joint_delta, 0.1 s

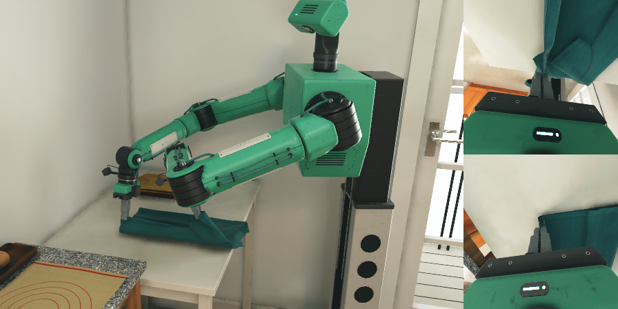R joints 67 24 -86 71 -106 68 -115, 691 -98 846, 9 17 -98, -28 -94 -19, 2. L joints 69 11 -94 93 87 -98 64, 432 -13 894, -33 21 -92, -37 -93 -8, 3. Torso joints 720. Base. Camera 405 1394 1586, -5 -95 -32, -100 5 3

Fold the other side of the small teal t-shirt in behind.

R491530511524508482494498 L497456500475500489581497 B500500500
